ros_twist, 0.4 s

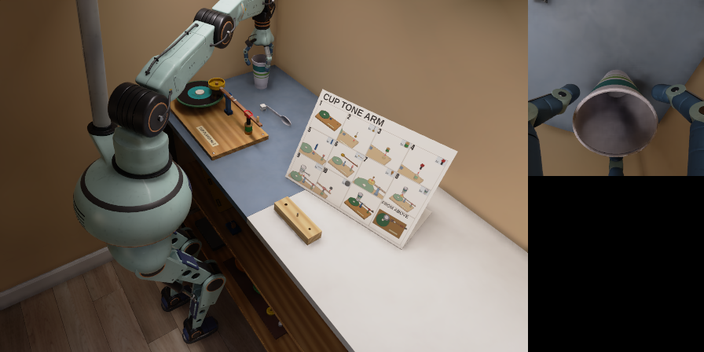R 588 357 927, 0 -2 -100, 14 99 -2, 90, tips 0 -53 146, 46 26 147, -45 26 147. Base. Camera -249 -906 1716, 41 60 -69, 84 -55 3

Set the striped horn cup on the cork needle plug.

twist: {linear: {x: 0.000, y: 0.000, z: 0.000}, angular: {x: 0.00, y: 0.00, z: 0.00}}
gripper: {position: 0.077}
thumb: {thumb_x: 0.000, thumb_y: 0.021, thumb_z: 0.000}
index: {index_x: -0.016, index_y: -0.008, index_z: 0.000}
middle: {middle_x: 0.016, middle_y: -0.008, middle_z: 0.000}
cmd_vel: {linear: {x: 0.000, y: 0.000}, angular: {z: 0.000}}
